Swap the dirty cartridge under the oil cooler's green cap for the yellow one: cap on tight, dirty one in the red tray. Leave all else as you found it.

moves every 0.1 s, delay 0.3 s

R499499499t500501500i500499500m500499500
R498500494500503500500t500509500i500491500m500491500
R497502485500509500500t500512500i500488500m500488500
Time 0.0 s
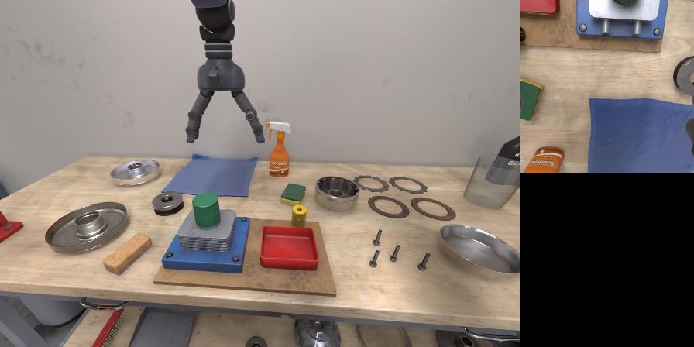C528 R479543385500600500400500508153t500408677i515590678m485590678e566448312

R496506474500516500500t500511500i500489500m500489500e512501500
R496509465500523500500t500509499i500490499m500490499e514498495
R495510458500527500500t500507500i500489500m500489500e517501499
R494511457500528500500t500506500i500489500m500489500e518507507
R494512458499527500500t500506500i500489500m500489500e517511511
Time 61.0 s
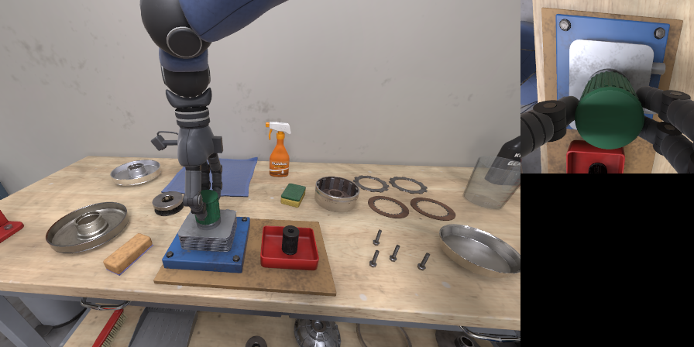C528 R471570349500600500513500599050t500463676i515536678m485535677e569443305

R499501499500552499500t500509499i500493499m500495500
R499501499500552500500t500512498i500491499m500493499
R499501500500552500500i500492499e506514515
R500501500500551499500t500509498i500493499m500495499
R500501499500551499500t500508499i500496499m500498500
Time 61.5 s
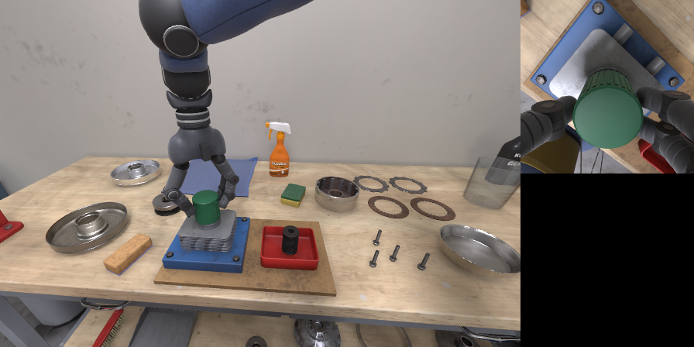C528 R471571348500600500588500548050t500463676i515535678m485534678e573450313

R500501500500550499500t500506499i500497499m500499500
R500501500500550499500t500505499i500498499m500501500e503512513
R500501499500550499500t500505499i500499500
R500501499500550499500
R501501499500550499500t500509499i500497500m500497500e502513512
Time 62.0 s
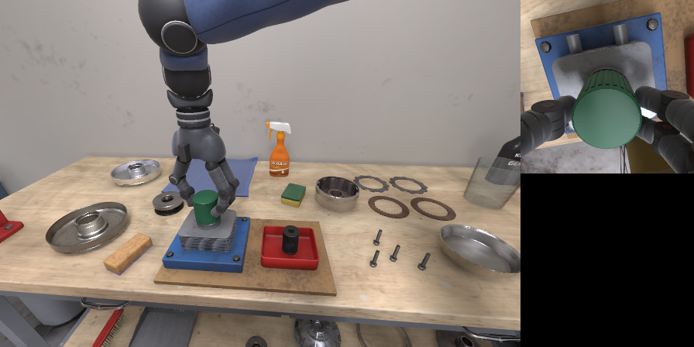C528 R471571349499600500591500459050t500462677i515535678m485533678e577457321

R500501498500550499500t500510498i500496499m500496499
R500500498500550499500
R500500498500549499500t500508498i500498499m500497499e501512511
R500500498500549499500t500507499i500499500m500498500
R500500498500550499500e501512510
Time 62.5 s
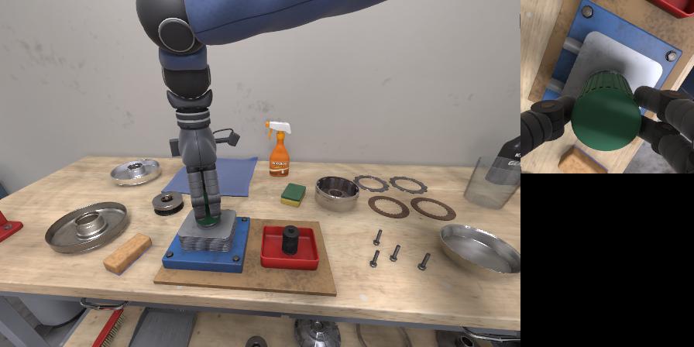C528 R471571349499600500523500403050t500461676i515534678m485533678e578463326

R500500498500550500500t500507499i500498500
R500500497500550500500e502512510
R500501497499550500500
R499500498499549500500t500505499m500497499e499503503
R499500498500548499500i500499500m500498499e498493495
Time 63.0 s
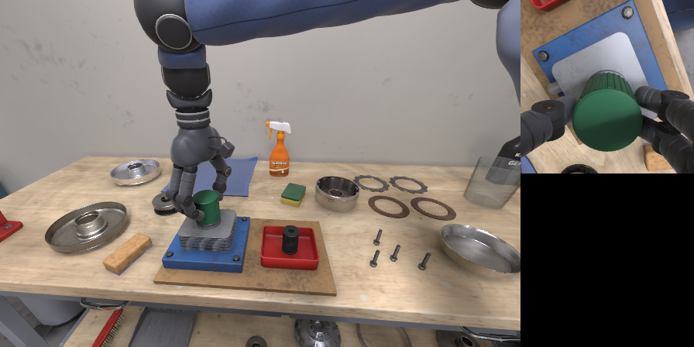C528 R471570349500600501438500422050t500462676i515535678m485535678e579469331

R499500497500547499500e498497498
R499500498500545500500m500496499
R499500499500545500500t500506499i500497499m500495499e501506504
R499500499500543500500t500503500i500498500m500497500e498489491
R499500499500537499500t500500501i500499500m500499500e498486489
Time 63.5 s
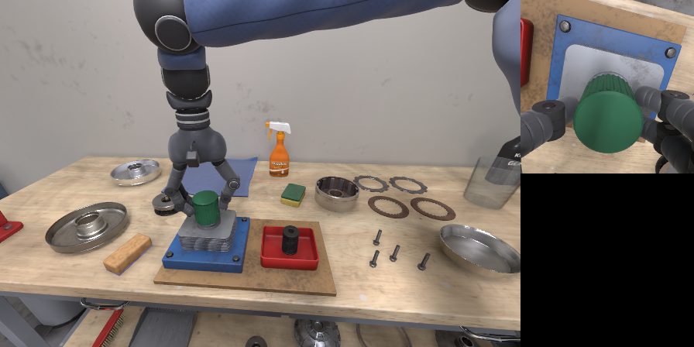C528 R471571348500600500400500499051t500463676i515535678m485536678e579469332

R499500499500526500500t500498500i500501500m500501500
R499500501500513500500t500497500i500502500m500502500
R499500502500499500500t500496500i500504500m500503500
R498499500500482500500t500494500i500507500m500505500e498495496
R498498498500468500500t500496500
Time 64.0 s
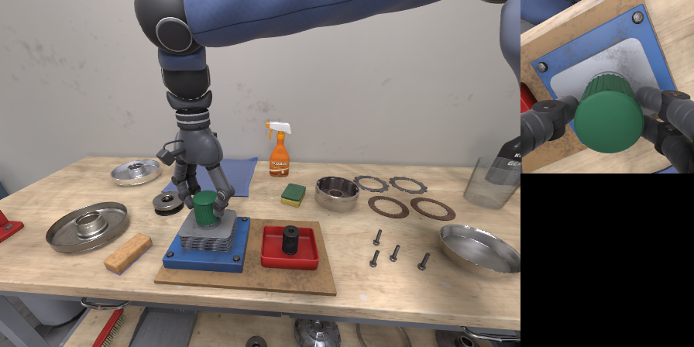C528 R471571349500600500418500558053t500462677i515536678m485537678e579467331

R498498498500458500500t500497500e498490491
R499499499500453500500m500502500
R499499500500451500500
R499499500500451500500e498489490
R499499499500451500500
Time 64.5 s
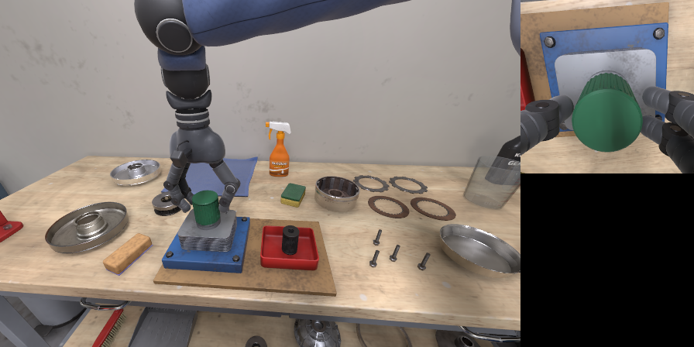C528 R470571349500600500401500512064t500456677i515543678m485542678e578464328

R499499498500451500500e497488488
R499499499500451500500
R499498500500451500500
R499499499500451500500e497488489
R499499499500451500500
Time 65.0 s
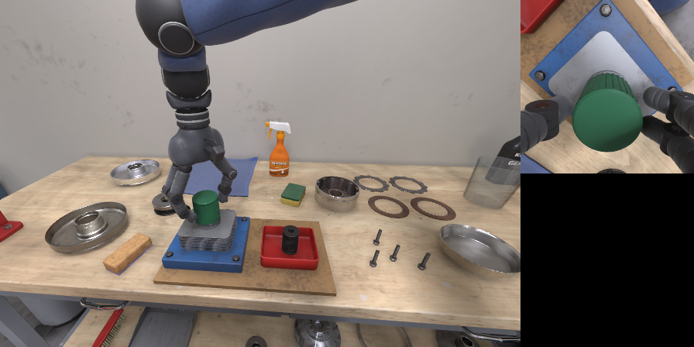C528 R471571349500600500429500429065t500456677i515543678m485543678e576458322

R499498499500451501500e496488487
R499498500500451501500
R499498499500449500500
R498499499500448500500e493488486
R498499499500449500500
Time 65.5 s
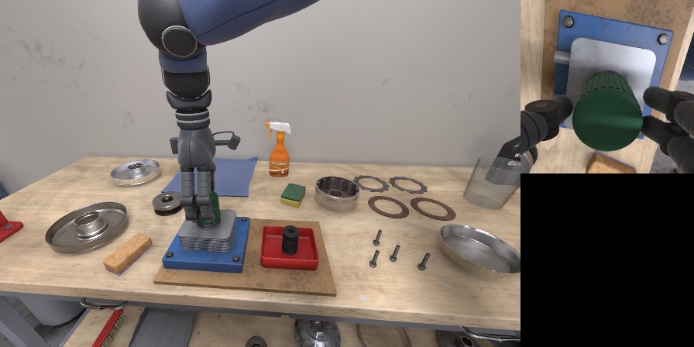C528 R471571349500600500513500401065t500456677i515543678m485543678e573452316

R499499499501449500500
R499499499500449501500e494488485
R500498499500449501500
R499498499500449500500
R499499499500449500500
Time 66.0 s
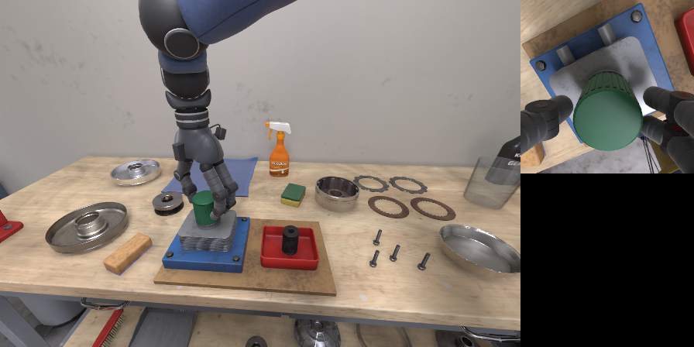C528 R471571349500600500588500453065t500456677i515543678m485543678e570445308

R499499499500448500500e489490483
R499499499500449500500
R499498499500449500500
R499498499500449500500e488490483
R499499499500455500500e494495492
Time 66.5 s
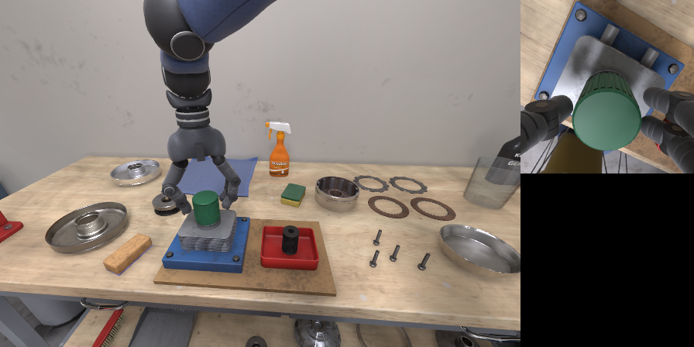C528 R471571349500600500590500544065t500456677i515543678m485543678e565438299

R499499499500466500500t500501500i500499500m500499500e505504508
R500499500500479500500t500505500i500495500m500495500e509507513
R500500500500489500500
R498499499500495500500t500505500i500495500m500495500
Rt500501500i500499500m500500501
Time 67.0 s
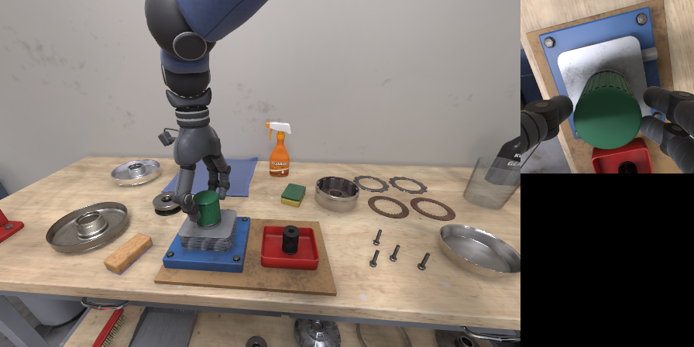C528 R471570349500600500533500595064t500456677i515543678m485543678e561435294

Rt500508498i500495499m500495499
R499499499t500517496i500488498m500489498
Rt500523493i500484496m500483496
R499499500500510500500t500520494i500488497m500488497
R499499500500524500500t500516496i500490498m500490498
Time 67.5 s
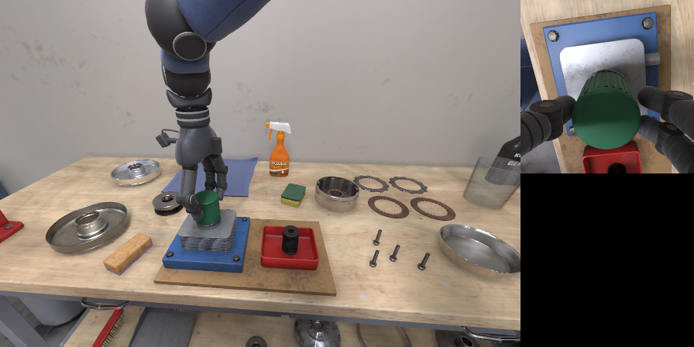C528 R471571349500600500526500597054t500461677i515537678m485537678e562436295

R499499500500538500500t500510498i500495499m500495499
R499499500500547500500t500507499i500496500m500496500
R499499500500551500500i500497500m500497500e510511517
R499499500500552500500
R499499499500552500500t500507499
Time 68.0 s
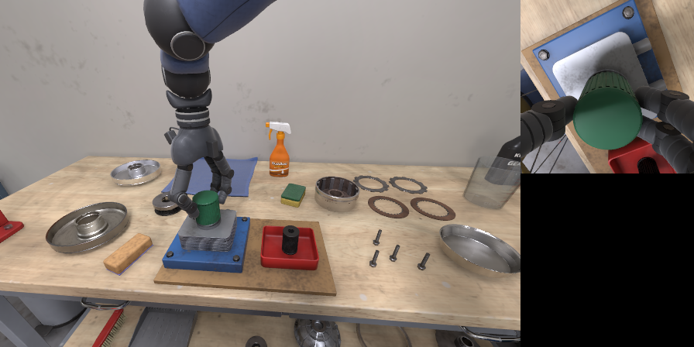C528 R471571349500600500561500579050t500463676i515534677m485534677e565438299

R499500500500552500500
R500500500500552499500t500506499i500497499e507513516
R499499499500551499500m500497499
R499500499500551500500t500506499i500498500m500498500
R499500499500552500500e507513516
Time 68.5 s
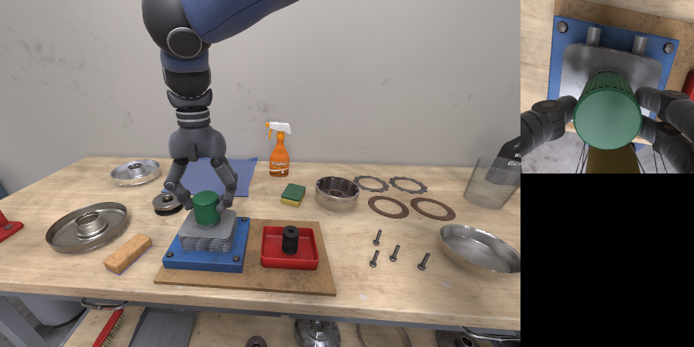C528 R470571349499600500600501495050t500462677i515535678m485535678e571445308

R499500499500552499500
R499499499500551499500
R499500499500550500500e505513514
R499500499501549500500t500505499
R499500498500549499500t500504499
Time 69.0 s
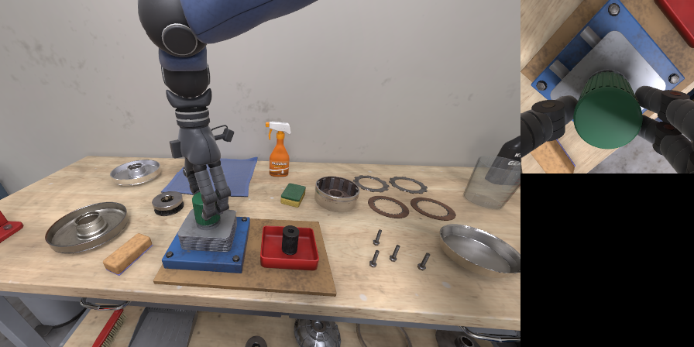C528 R471570349500600500546500411051t500462677i515535678m485535678e575453317

R499500499500549499500i500498499
R499500499500549499500m500498499e503512512
R499500499500549500500
R499500498500549500500t500505499i500497499m500497499e503512511
R499500499500549499500t500507499i500495499m500495499
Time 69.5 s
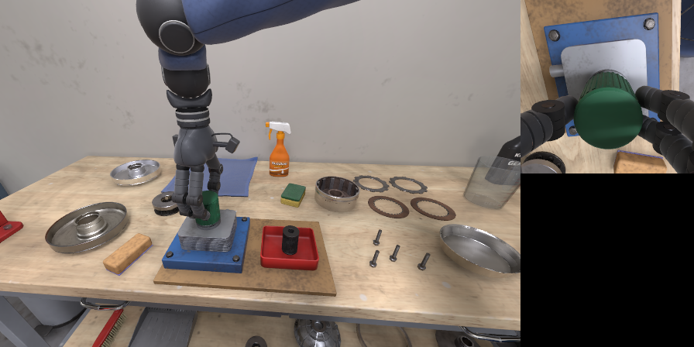C528 R471571349500600500467500406051t500462677i515535678m485535678e576458323

R498499499500549499500t500509498i500494499m500494499
R498499499500549500500m500493499e502513511
R499500499501549500500m500495499
R498499499501550500500t500508498i500495499
R498499499500549500500t500506499i500496500m500496500e501510509
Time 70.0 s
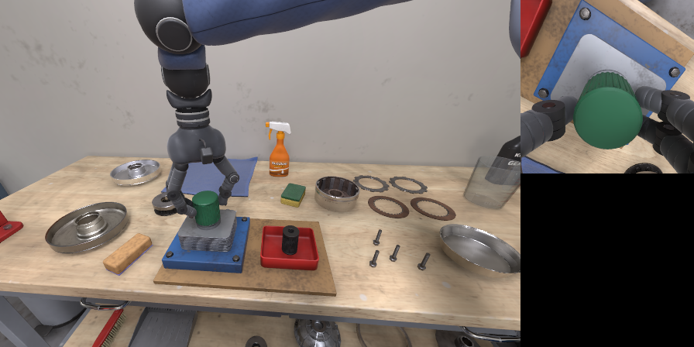C528 R471571349500600500405500468050t500463676i515535678m485535678e578465328

R498500499500542500500t500503500i500499500m500498500e499501501
R498499499500532500500t500499500i500501500m500501500
R499499499500519500500t500498500i500502500m500502500
Rt500497500i500504500m500503500
R499500500500490500500t500497500i500505500m500504500e499496497
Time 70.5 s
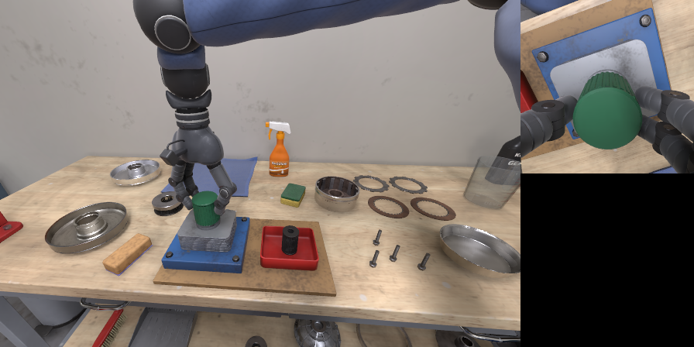C528 R470571349500600500413500549051t500462677i515535678m485535678e578469332

R499499499500474500500t500495500i500506500m500506500
R499498498500462500500t500497500
R499499499500455500500t500498500e498491492
R499499500500452500500
R499499499500451500500
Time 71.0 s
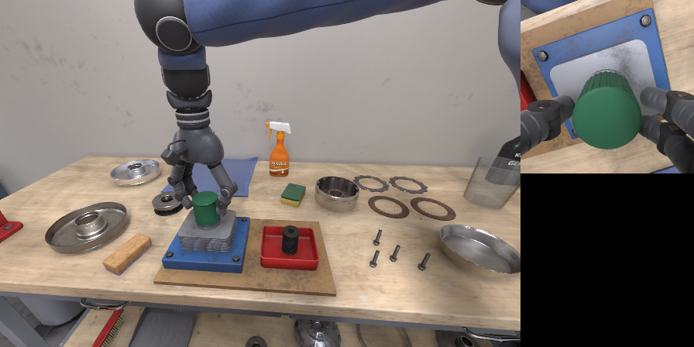C528 R471571349500600500407500537061t500457677i515541678m485540678e578468331

R499499499500451500500e497489490
R499499499500451500500
R499499499500451500500
R499499499500451500500e497488489
R499499499500451500500
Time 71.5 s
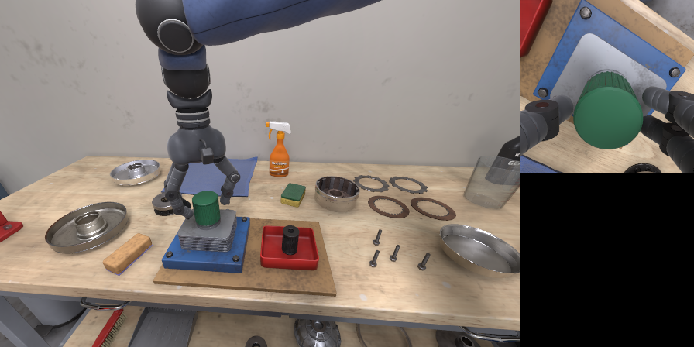C528 R471571349500600500418500443064t500456677i515542678m485542678e577461325

R499498499501451500500
R499499499500451500500e497489488
R499499499500450500500
R498499499500450500500e496488487
R499499499500449500500
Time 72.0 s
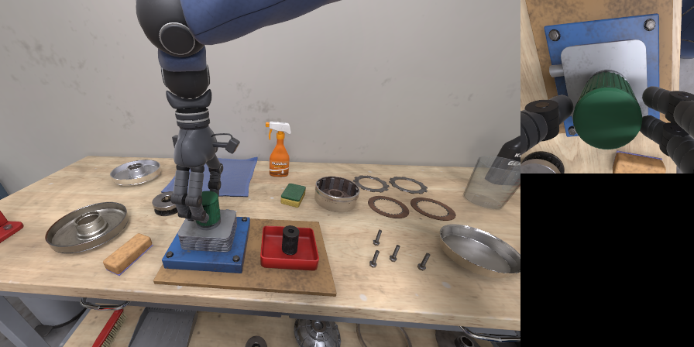C528 R471571349500600500485500401064t500456677i515542678m485542678e575456320

R499499499500449500500e495488486
R499499499500449501500
R499498499500449501500
R499498500500449500500e492488485
R499499500500449500500
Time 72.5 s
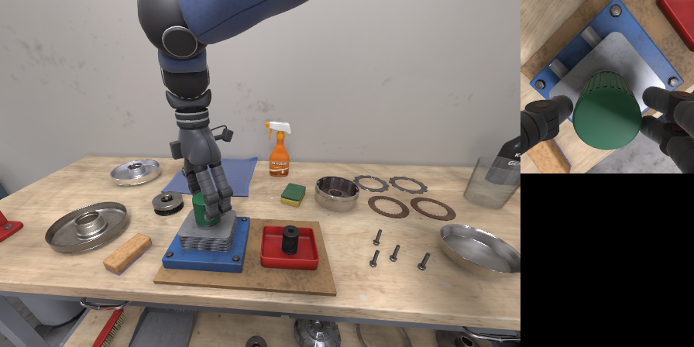C528 R471571349500600500571500430064t500456677i515542678m485542678e572449312

R498499499500448500500e491488484
R499499499500448500500
R500499499500449500500
R499499499500449500500e490489484
R499499499500449500500
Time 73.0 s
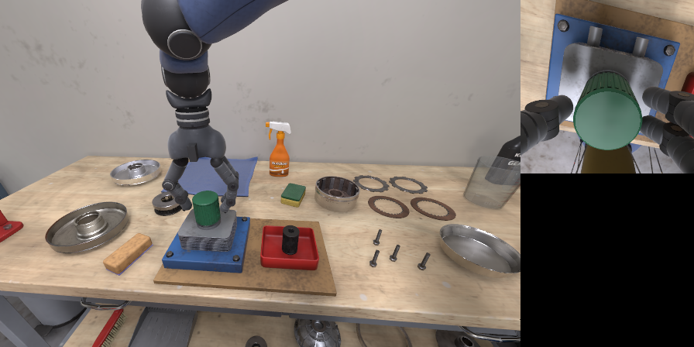C528 R471571349500600500598500518064t500456677i515542678m485542678e568442304

R499499499500452500500
R499499499500461500500
R499499499500472500500t500505500i500495500m500495500e493494490
R499499499500484500500
R499499499500492500500t500505500
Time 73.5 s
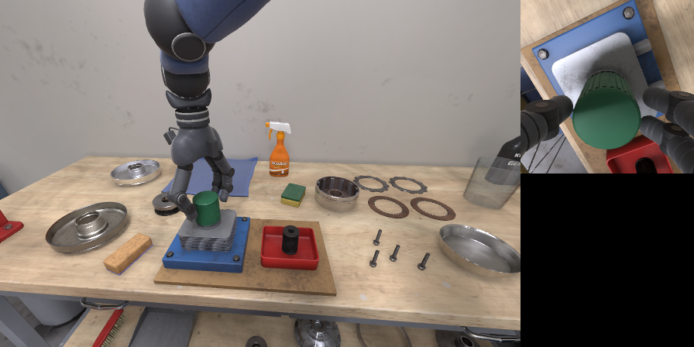C528 R471571349500600500541500591064t500456677i515542678m485542678e561436294

Rt500501500i500500501m500500501
Rt500507498i500496499m500496499
Rt500516496i500489498m500489498
Rt500524493i500483496m500483496
R499499500500503500500t500521494i500487497m500487497
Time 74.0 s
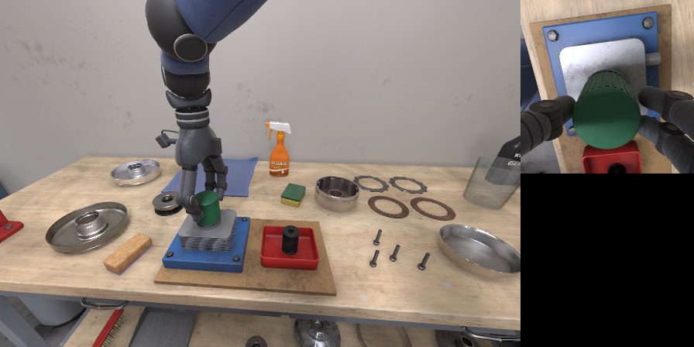C528 R471571349500600500526500597057t500460677i515539678m485539678e560435292

R499499500500517500500t500516496i500490498m500490498
R499498500500532500500t500512498i500493499m500493499
R499499500500543500500t500511498i500494499m500494499e511509516
R499499500500549500500t500510498i500495499
R499499500500551500500m500495499
